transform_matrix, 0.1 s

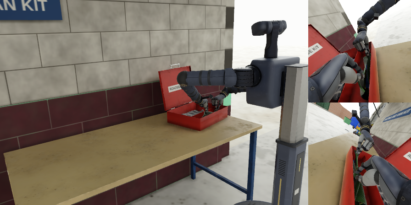R 558 -118 107, -11 38 -92, 8 92 38, 0, tips 15 41 125, 22 55 126, 7 45 63, -10 43 56, -22 42 51. L 536 11 129, 1 -37 -93, -54 78 -32, 0, tips 15 -39 125, 16 -52 126, 7 -45 63, -11 -43 56, -22 -42 51. Base. Camera -775 1375 697, 80 -54 -25, -56 -82 -4
right matrix: -0.991 0.079 -0.107 0.558 0.032 0.923 0.384 -0.118 0.129 0.377 -0.917 0.107; gripper: 0.000; thumb: 0.015 0.041 0.125; index: 0.022 0.055 0.126; middle: 0.007 0.045 0.063; ring: -0.010 0.043 0.056; little: -0.022 0.042 0.051
left matrix: -0.844 -0.536 0.015 0.536 -0.503 0.782 -0.369 0.011 0.186 -0.319 -0.929 0.129; gripper: 0.000; thumb: 0.015 -0.039 0.125; index: 0.016 -0.052 0.126; middle: 0.007 -0.045 0.063; ring: -0.011 -0.043 0.056; little: -0.022 -0.042 0.051
base: 0.000 0.000 0.000

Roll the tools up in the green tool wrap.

right matrix: -0.991 0.079 -0.107 0.557 0.032 0.923 0.384 -0.119 0.129 0.378 -0.917 0.107; thumb: 0.017 0.060 0.117; index: 0.020 0.036 0.118; ring: -0.010 0.043 0.055; little: -0.021 0.042 0.051
left matrix: -0.849 -0.528 -0.008 0.533 -0.488 0.792 -0.368 0.011 0.200 -0.308 -0.930 0.132; thumb: 0.017 -0.060 0.117; index: 0.020 -0.032 0.118; little: -0.021 -0.041 0.051
